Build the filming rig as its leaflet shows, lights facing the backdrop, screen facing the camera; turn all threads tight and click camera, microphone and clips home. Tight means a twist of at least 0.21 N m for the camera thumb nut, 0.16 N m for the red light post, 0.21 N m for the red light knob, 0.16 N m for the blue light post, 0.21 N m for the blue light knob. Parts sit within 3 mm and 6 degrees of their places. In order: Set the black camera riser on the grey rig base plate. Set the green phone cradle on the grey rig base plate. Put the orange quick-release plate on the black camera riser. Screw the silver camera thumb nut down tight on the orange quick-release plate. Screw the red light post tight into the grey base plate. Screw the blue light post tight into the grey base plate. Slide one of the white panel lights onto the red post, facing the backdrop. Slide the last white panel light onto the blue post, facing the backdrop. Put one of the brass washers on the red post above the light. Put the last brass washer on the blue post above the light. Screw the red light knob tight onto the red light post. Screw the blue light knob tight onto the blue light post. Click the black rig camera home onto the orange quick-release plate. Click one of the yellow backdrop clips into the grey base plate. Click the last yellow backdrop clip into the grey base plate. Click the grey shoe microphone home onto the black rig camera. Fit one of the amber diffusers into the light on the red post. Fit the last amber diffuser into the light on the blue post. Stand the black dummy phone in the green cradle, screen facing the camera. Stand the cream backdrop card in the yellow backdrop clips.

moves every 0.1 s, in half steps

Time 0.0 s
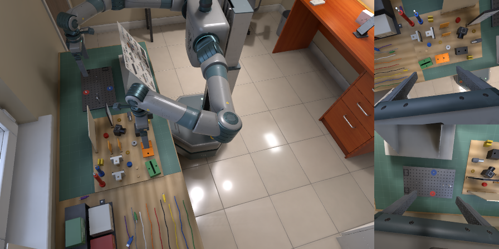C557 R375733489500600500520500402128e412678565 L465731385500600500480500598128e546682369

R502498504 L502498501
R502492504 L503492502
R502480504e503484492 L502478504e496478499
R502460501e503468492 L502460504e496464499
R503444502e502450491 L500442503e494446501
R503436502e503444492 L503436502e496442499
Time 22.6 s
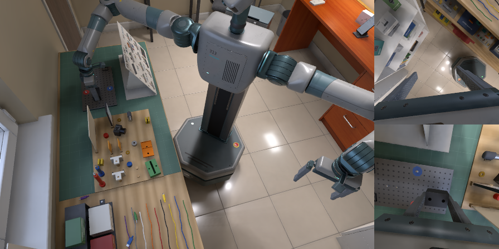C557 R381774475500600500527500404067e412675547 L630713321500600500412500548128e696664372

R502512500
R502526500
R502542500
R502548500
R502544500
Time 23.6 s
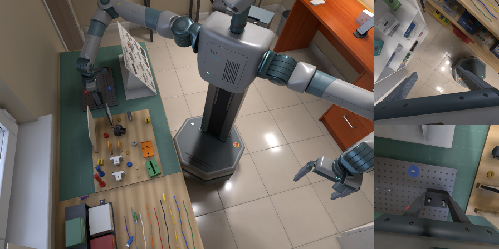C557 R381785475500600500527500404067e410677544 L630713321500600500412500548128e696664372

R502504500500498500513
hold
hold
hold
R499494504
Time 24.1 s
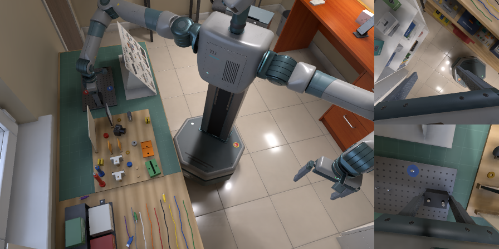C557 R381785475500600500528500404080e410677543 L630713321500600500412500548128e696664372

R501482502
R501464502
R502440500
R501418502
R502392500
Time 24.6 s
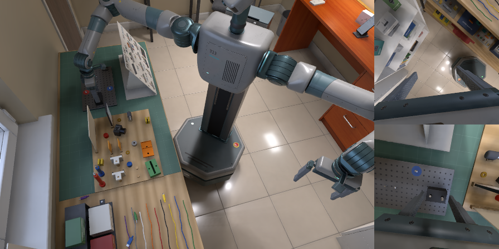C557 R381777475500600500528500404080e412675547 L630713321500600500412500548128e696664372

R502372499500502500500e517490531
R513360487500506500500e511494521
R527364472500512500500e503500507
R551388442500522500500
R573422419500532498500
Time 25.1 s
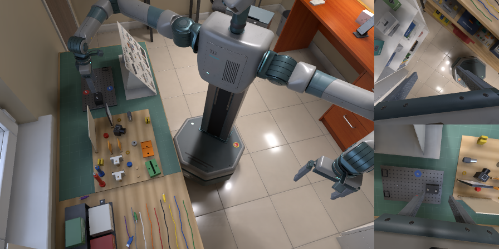C557 R386748469499600499519500402080e414673550 L630713321500600500412500548128e696664372

R590456398500538498500
R598482390500542498500
R601500386500542500500
R601512388500544500500
R601520388498544500500e459514379
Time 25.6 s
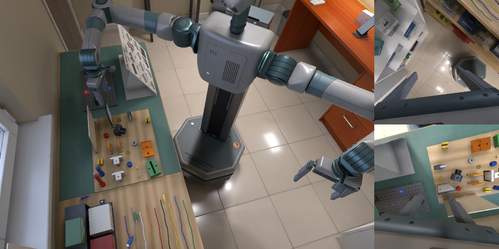C557 R406746445499600500488500401080e405676532 L630713321500600500412500548128e696664372

R601526388499544498500
R599528388499544498500
R599530388498542500500
R598530390498542500500
R598528390498542500500e494522351
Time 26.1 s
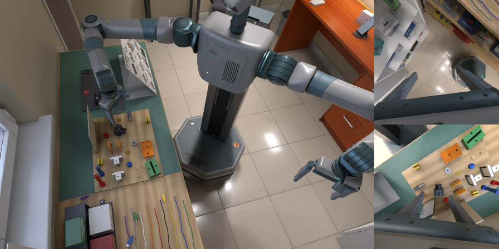C557 R425752422499600500461500408080e398681503 L630713321500600500412500548128e696664372

R598528390498544500500e506526345
R598528390498544500500e514524347
R598530390498544500500
R598532390498542500500
R598530390498542500500
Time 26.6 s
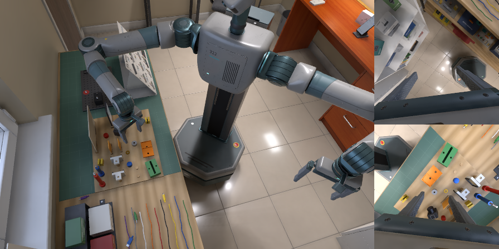C557 R447759395500600501431500427080e401686470 L631713321500600500412500548128e696664372

R598532390498542500500
R596538391498542500500
R593546395498540500500
R582560406498536500500
R567570423498530500500
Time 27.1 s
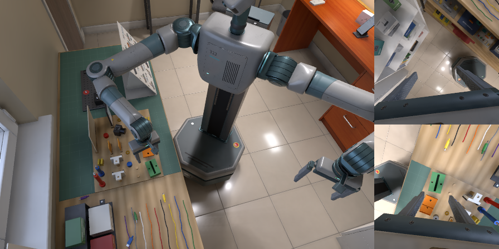C557 R467769372500600501413500451080e414695441 L631713321500600500412500548128e696664372

R545572451498520500500
R523562473498512500500e529532472
R508540492
R502518499
R500504502
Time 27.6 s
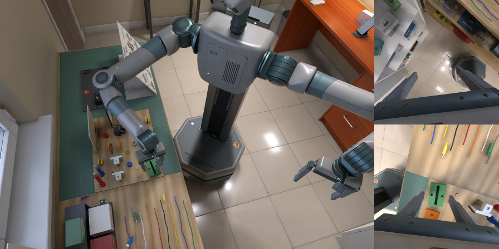C557 R471779367500600501410500457080e420702434 L631713321500600500412500548128e696664372

hold
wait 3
R497498505
hold
hold
hold
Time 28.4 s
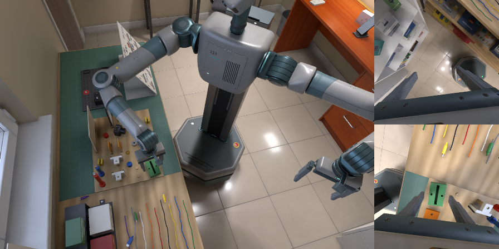C557 R471779367500600500410500457080e420702434 L631713321500600500412500548128e696664372

hold
R498516501500500500496
R497534503
R497548503
R499548504
R500532502
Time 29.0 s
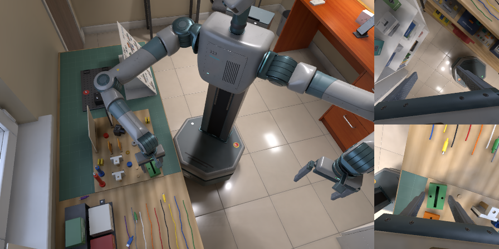C557 R471786367500600501410500457076e421705435 L631713321500600500412500548128e696664372

R500516502
hold
hold
hold
R500498502498500500460
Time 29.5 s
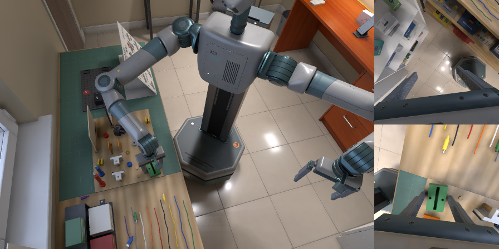C557 R471788367500600500410500457076e421706435 L631713321500600500412500548128e696664372

R500498502498500500460
R500498502500500500460
R499498504500500500490
R500488502500500500490
R500472502500500500490
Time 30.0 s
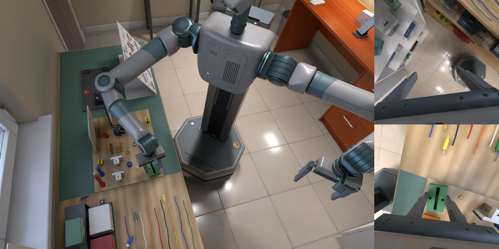C557 R471788367500600500410500457056e421706435 L631713321500600500412500548128e696664372

R500442502
R500414502
R496386507500502500500
R492368515500504500500
R478366534500510500500
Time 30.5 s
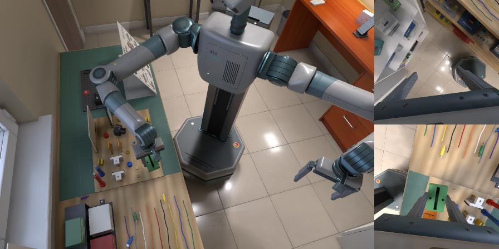C557 R470770368500600500409500458056e418697435 L631713321500600500412500548128e696664372

R461378561500520500500
R440400587500528500500
R428422604500534500500
R419444616502538500500e438466621
R416460622502540499500e444472633
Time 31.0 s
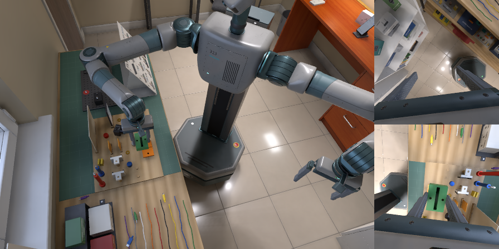C557 R457748387500600499402499479056e406686453 L630713321500600500412500548128e696664372

R413472625502542499500e449474644
R412482627502542500500
R412486627502542500500
R412490627502542500500
R412492627500542500500
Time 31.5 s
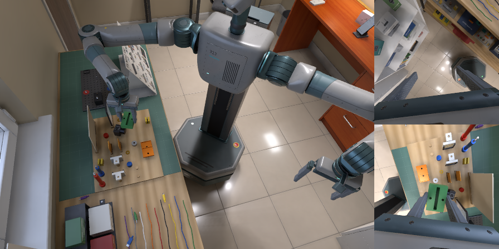C557 R439745414500600499401500510056e398682485 L631713321500600500412500548128e696664372

R412494627500542500500
R415494626500542500500
R415492626502540500500
R415492626502540500500
R413492625502542500500
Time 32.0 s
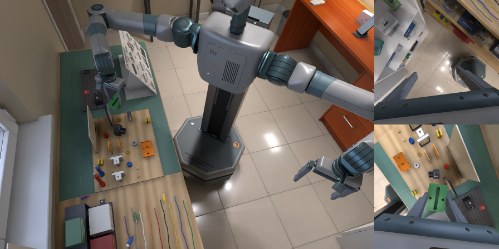C557 R420744441500600500408500540056e401678521 L630713321500600500412500548128e696664372

R413492625500542500500
R413492625500542500500
R415492626500542500500
R415492626500542500500e560480611
R415492626500542502500e564482602
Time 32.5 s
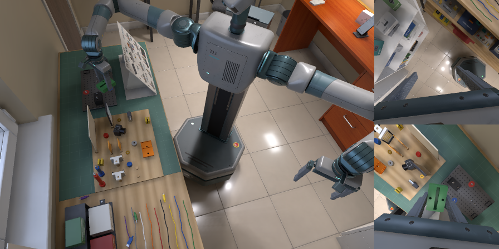C557 R402742468501600499425501567056e414672550 L630713321500600500412500548128e696664372

R415492626500540502500
R415498626501540502500
R415500626502542500500
R415508624502542500500e545492552
R415516624501542502500
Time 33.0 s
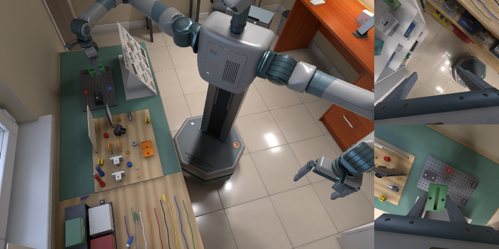C557 R384743495501600499449501586056e427669566 L630713321500600500412500548128e696664372

R418532620500540502500
R421552615500538502500
R434578597501532502500e510504511
R450606572501522502500e493512494
R471624544501514502500e485516486
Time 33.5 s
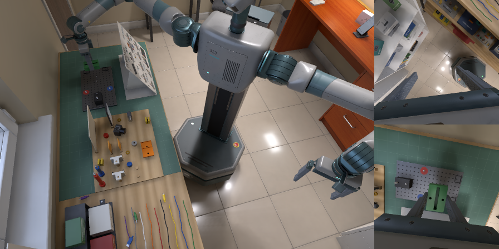C557 R369758516500600499471501596056e431669571 L630713321500600500412500548128e696663372

R487628522e475516476
R499614506e473514473
R502590500e477512476
R502558499e485510484
R502528500
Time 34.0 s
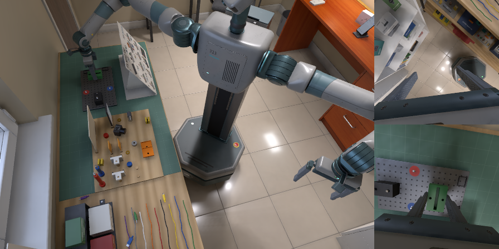C557 R368779517499600499473500596056e426672566 L630713321500600500412500548128e696664372

hold
R502500500
hold
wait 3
R504496499
hold
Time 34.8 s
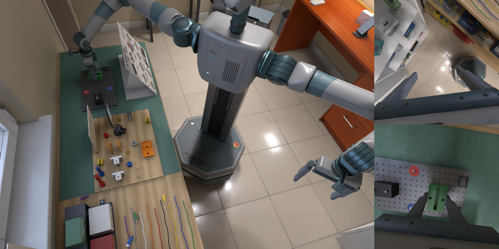C557 R368780517499600499473500596056e426672566 L630713321500600500412500548128e696664372

R504496499
hold
R502498500
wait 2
R501508502500500498500
R501520502503498497500
R500526502
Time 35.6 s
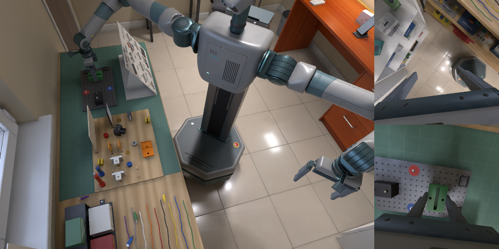C557 R369781517500600500473500596056e425672565 L630713321500600500412500548128e696664372

R500524500
R500524502
R502524500
R503518503
hold
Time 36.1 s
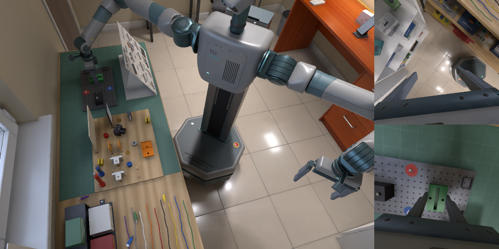C557 R369787517501600500472500596056e423673562 L630713321500600500412500548128e696664372

hold
hold
hold
R500506502500500500522
hold
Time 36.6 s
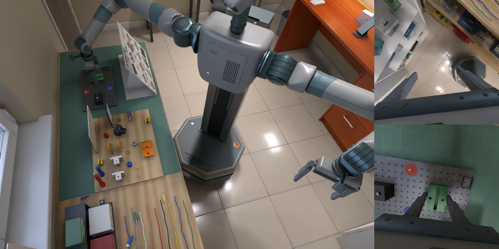C557 R369787517501600500472500596077e423673562 L630713321500600500412500548128e696664372

R500504500
hold
R502494500
R501478502
R501458502
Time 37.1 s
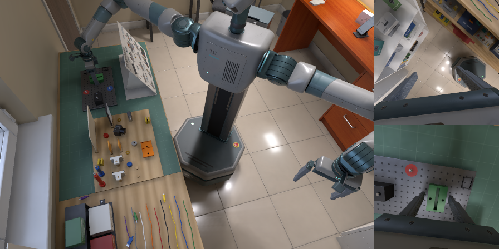C557 R369786517501600500472500596078e423673562 L630713321500600500412500548128e696664372

R502426500e524492528
R504400499e531488534
R514380485500494500500e531490534
R528374470500488500500
R549388440500478500500
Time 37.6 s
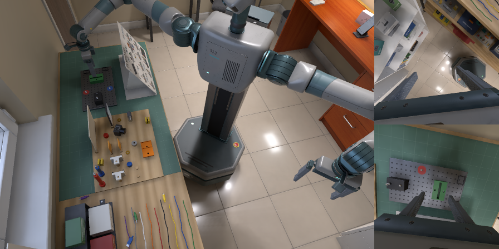C557 R371764514500600500468500595078e429671569 L630713321500600500412500548128e696663372

R569410416500468498500
R584440397500460498500e485500484
R591462386500458498500e472508471
R594480382500456500500e466510463
R594490381500456500500e455510448
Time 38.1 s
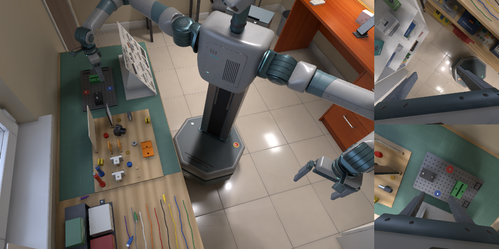C557 R386753493500600501445499584078e426670566 L630713321500600500412500548128e696663372

R596500381498456500500e449512437
R596504381499454498500e444516425
R596508381499454498500
R596510383500456498500
R596510381498456500500
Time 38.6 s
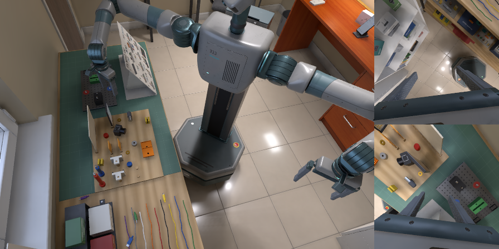C557 R408755465500600501419499558078e414673550 L630713321500600500412500548128e696664372

R596510381498456500500
R596510383498456500500
R594510382500456500500
R594510382499456498500e457524342
R594510380499456498500e466526338
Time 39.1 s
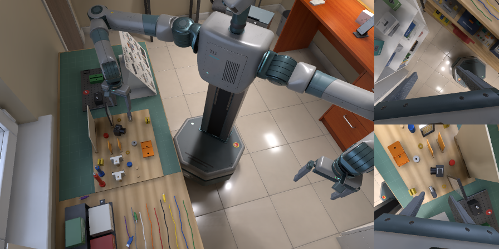C557 R426757441500600501405499532078e401680521 L630713321500600500412500548128e696664372

R594510380498456500500e476520332
R596512383498456500500e489528329
R596516383498456500500e499528331
R593522384498456500500
R590536388498456500500
